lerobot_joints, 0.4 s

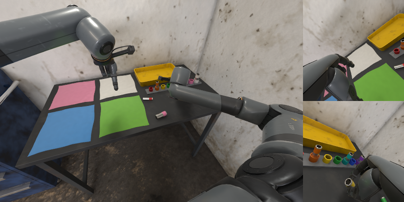R joints 26 73 -34 115 28 -86 90, 593 -392 877, 14 -9 -99, 68 -71 16, 5, tips 16 30 123, 25 59 125, 6 45 63, -14 43 56. L joints 103 41 -77 80 -105 78 -117, 605 -49 1025, 0 0 -100, -100 0 0, 71, tips 17 13 122, 29 -105 124, 6 -44 75, -13 -40 67. Torso joints 550. Base. Camera 127 -32 1311, 68 -28 -68, -38 -92 0
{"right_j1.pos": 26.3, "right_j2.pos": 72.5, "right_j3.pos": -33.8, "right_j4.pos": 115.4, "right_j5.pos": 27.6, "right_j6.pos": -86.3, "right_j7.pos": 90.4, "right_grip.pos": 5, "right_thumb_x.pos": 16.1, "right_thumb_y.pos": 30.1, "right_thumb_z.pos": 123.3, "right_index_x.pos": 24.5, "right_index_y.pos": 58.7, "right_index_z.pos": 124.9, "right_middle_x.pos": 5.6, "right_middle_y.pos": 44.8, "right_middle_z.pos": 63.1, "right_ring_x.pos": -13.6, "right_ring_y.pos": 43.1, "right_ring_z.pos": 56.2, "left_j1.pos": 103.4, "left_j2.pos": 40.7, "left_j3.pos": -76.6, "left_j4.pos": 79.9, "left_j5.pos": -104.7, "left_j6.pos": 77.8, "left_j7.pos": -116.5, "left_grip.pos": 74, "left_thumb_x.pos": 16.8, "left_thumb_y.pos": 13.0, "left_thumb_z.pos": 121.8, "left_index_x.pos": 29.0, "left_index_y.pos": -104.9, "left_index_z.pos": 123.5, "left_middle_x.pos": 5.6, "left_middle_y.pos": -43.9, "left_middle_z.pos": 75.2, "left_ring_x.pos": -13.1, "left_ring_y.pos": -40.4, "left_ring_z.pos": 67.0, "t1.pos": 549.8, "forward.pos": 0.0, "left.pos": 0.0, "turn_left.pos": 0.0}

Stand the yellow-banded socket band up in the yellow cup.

{"right_j1.pos": 21.9, "right_j2.pos": 71.5, "right_j3.pos": -26.6, "right_j4.pos": 114.4, "right_j5.pos": 30.4, "right_j6.pos": -80.6, "right_j7.pos": 98.2, "right_grip.pos": 0, "right_thumb_x.pos": 21.0, "right_thumb_y.pos": 50.0, "right_thumb_z.pos": 116.9, "right_index_x.pos": 22.6, "right_index_y.pos": 38.8, "right_index_z.pos": 116.5, "right_middle_x.pos": 5.6, "right_middle_y.pos": 44.9, "right_middle_z.pos": 63.2, "right_ring_x.pos": -13.3, "right_ring_y.pos": 42.3, "right_ring_z.pos": 56.5, "left_j1.pos": 103.4, "left_j2.pos": 40.7, "left_j3.pos": -76.6, "left_j4.pos": 79.9, "left_j5.pos": -104.7, "left_j6.pos": 77.9, "left_j7.pos": -116.5, "left_grip.pos": 74, "left_thumb_x.pos": 16.8, "left_thumb_y.pos": 12.6, "left_thumb_z.pos": 122.0, "left_index_x.pos": 29.1, "left_index_y.pos": -105.0, "left_index_z.pos": 123.5, "left_middle_x.pos": 5.6, "left_middle_y.pos": -44.3, "left_middle_z.pos": 75.4, "left_ring_x.pos": -12.9, "left_ring_y.pos": -39.6, "left_ring_z.pos": 67.1, "t1.pos": 549.5, "forward.pos": 0.0, "left.pos": 0.0, "turn_left.pos": 0.0}
